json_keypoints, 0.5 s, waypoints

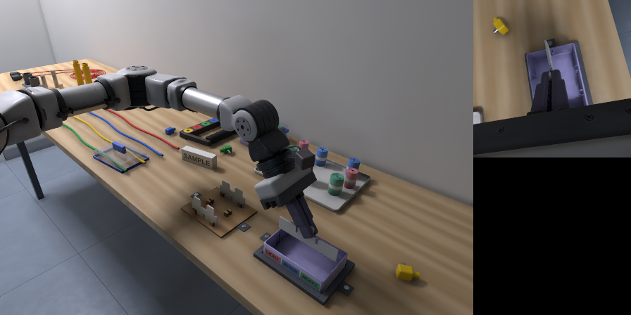R 514 -526 84, -13 -60 -79, -98 21 -1, 2. Base. Camera 66 -637 499, 74 44 -51, 52 -85 1
{"arm": {"points": [529.4, -453.8, 179.3, 525.1, -528.2, 84.6, 503.2, -523.4, 84.4]}, "base": [0.0, 0.0, 0.000]}

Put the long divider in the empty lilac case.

{"arm": {"points": [530.3, -455.1, 161.7, 524.7, -529.1, 66.8, 505.2, -524.8, 66.7]}, "base": [-0.5, 0.1, 0.000]}
